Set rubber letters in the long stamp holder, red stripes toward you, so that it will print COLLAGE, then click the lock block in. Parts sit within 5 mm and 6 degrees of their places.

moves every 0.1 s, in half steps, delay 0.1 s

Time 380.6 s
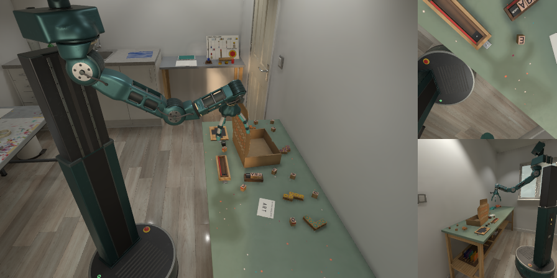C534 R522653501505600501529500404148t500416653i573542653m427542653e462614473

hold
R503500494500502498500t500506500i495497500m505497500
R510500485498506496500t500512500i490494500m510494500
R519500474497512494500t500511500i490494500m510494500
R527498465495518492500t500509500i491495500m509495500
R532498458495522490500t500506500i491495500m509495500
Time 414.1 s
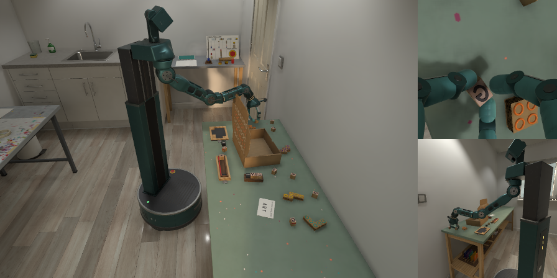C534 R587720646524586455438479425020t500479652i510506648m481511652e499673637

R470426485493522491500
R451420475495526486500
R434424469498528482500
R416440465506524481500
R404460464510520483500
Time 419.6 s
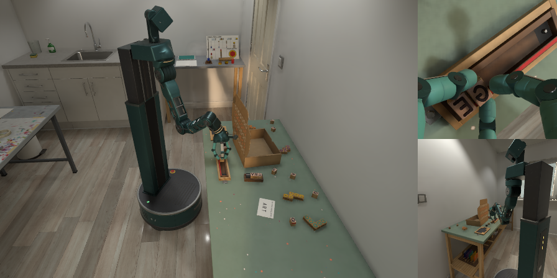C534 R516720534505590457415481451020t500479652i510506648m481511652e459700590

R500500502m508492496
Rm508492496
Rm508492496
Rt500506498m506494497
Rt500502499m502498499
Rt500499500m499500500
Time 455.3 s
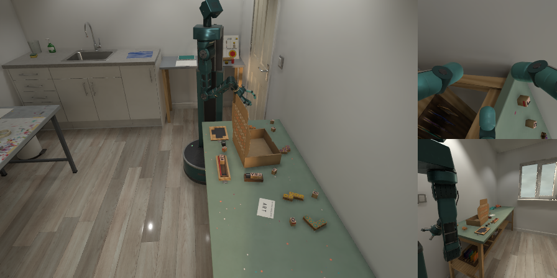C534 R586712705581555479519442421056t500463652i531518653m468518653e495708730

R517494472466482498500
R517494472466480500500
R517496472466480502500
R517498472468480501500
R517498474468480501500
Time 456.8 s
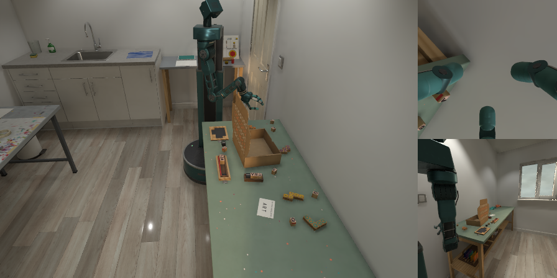C534 R599710685586549488550414511056t500463652i531518653m468518653e512706720

R513500474474478517500
R513500474474478517500
R513502474476476519500
R513502474476476519500
R511500475476478521500
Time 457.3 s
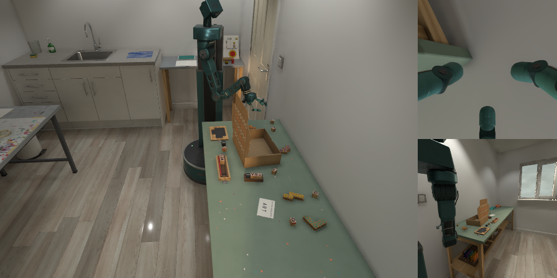C534 R602711678580559493557428541056t500463652i531518653m468518653e520703716

R511500475476478523500
R511500473476478523500
R511500473476478523500
R511500473478480524500
R511500473479480526500
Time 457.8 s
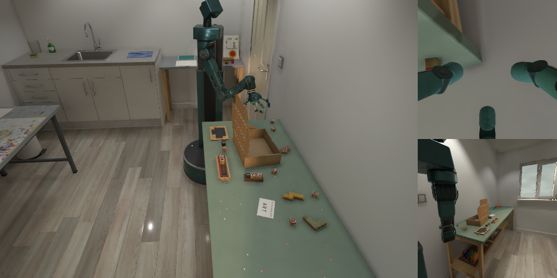C534 R605712672568573495557451566056t500463652i531518653m468518653e528700712

R509500471481480526500
R509500471481478526500
R509498471481480528500
R509498471481480528500
R509498471483482530500
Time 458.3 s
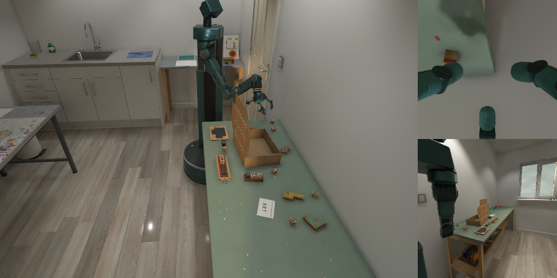C534 R607712664550586492552477582056t500463652i531518653m468518653e538694708

R509498469483482530500
R509496469485482530500
R507496469485482532500
R509496469485484532500
R509496471485484532500
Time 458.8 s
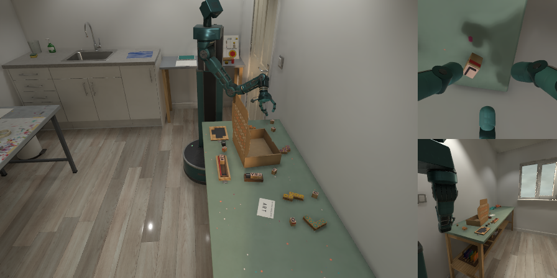C534 R608711656527595486540502592056t500463652i531518653m468518653e547687705

R507496473489486529500
R506498477490490523500
R503498486493494513500
hold
R500498500500500500500
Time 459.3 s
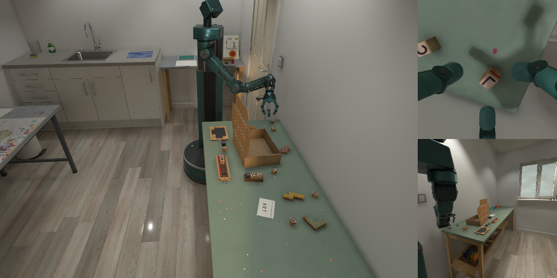C534 R609711649507598479528518594056t500463652i531518653m468518653e554681704

hold
hold
R498502496498498504500
R497502494497498508500
R500502496
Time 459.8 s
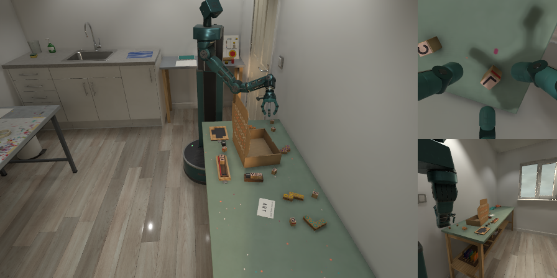C534 R609711649506598479527519594056t500463652i531518653m468518653e554681703

hold
hold
hold
R514508495
R527518491500502500500
R533532491500504500500
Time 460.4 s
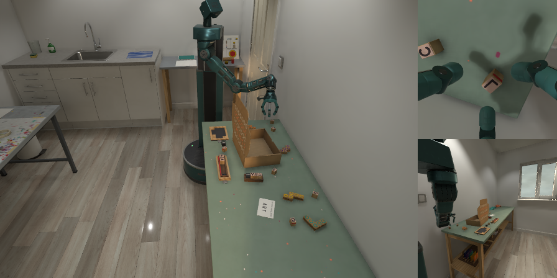C534 R610712648503597478526521594056t500463652i531518653m468518653e555679703

R529544493500506500500
R518544496
R506536497
R500526500
R498516500
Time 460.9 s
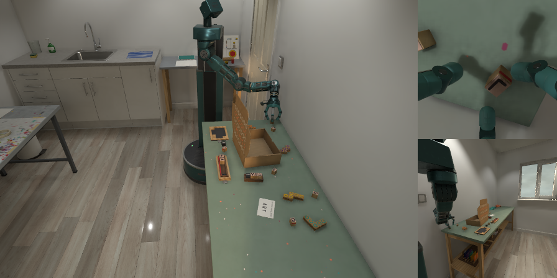C534 R616721647502597478529521593056t500463652i531518653m468518653e559674702

R500508500
hold
hold
hold
Ri495497501m504497501
hold
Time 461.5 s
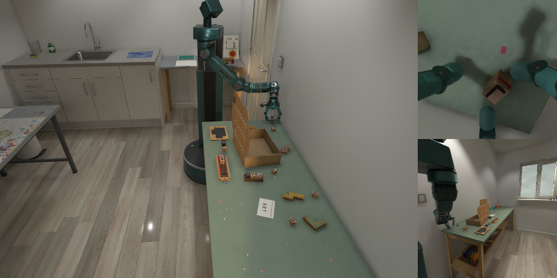C534 R615724647502597478529521593056t500463652i531518653m468518653e559675702

Ri495497501m505497501
Ri495497501m505497501
Ri495497501m505497501
Ri495497501m505497501
Ri494497500m506497500
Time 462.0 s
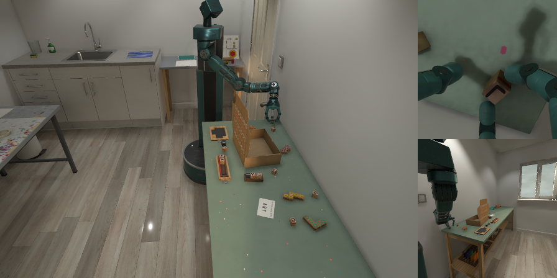C534 R615724647502597478529521593046t500463652i524514654m475515654e559675702

Ri493496499m507496499
Ri492496499m507496499
Ri492496498m507496499
Rm508496498
hold
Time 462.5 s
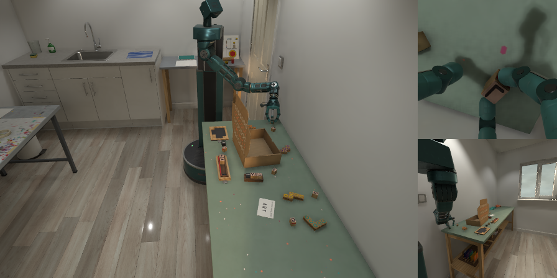C534 R615724647502597478529521593038t500463652i519511655m480512655e559675702

R500498500m508495497
R500494500
R498488500
R496476502500498500500
R490464505500494498500
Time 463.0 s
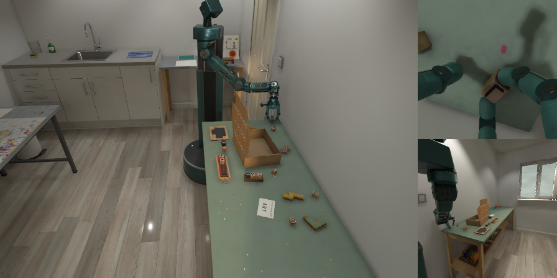C534 R615722647502597478529521593038t500464652i519511655m480511655e559675702

R471456515497488494500
R448456525495482492500
R425464536495478490500
R412472543495476490500
R412484543495476490500
